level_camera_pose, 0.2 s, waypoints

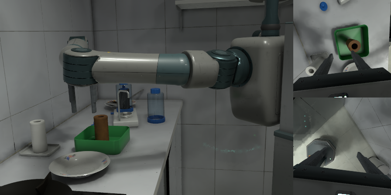R 575 299 1558, 0 100 0, 84 0 55, 128. L -266 297 1197, 1 100 0, 97 -1 -23, 76. Base. Camera 459, -1 21 98, 100 4 0
R644575639500600500584500555128 L434574549501600500597499477076 B500500500

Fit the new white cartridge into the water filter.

L417573547500600500600500497076
